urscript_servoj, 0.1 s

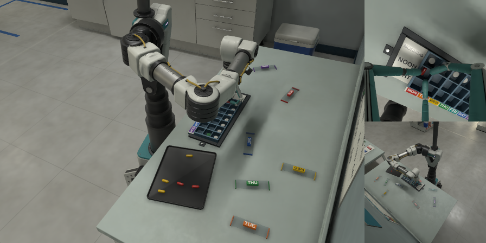R joints 90 38 -89 120 -95 91 2, 388 -60 850, 0 -1 -100, -16 -99 1, 23, tips 0 -17 166, 16 9 167, -16 9 166. Torso joints 284. Base. Camera 588 -1121 1744, -28 68 -68, 95 32 -7
servoj([1.5768, 0.6596, -1.5526, 2.0975, -1.6540, 1.5838, 0.0280])
rq_move(221)
set_thumb([0.000, -0.017, 0.166])
set_index([0.016, 0.009, 0.167])
set_middle([-0.016, 0.009, 0.166])
set_torso([0.284])
set_base([0.000, 0.000, 0.0000])

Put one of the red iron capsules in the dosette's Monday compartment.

servoj([1.5898, 0.6674, -1.5412, 2.1034, -1.6347, 1.5947, 0.0259])
rq_move(204)
set_thumb([0.000, -0.023, 0.168])
set_index([0.022, 0.012, 0.169])
set_middle([-0.020, 0.012, 0.168])
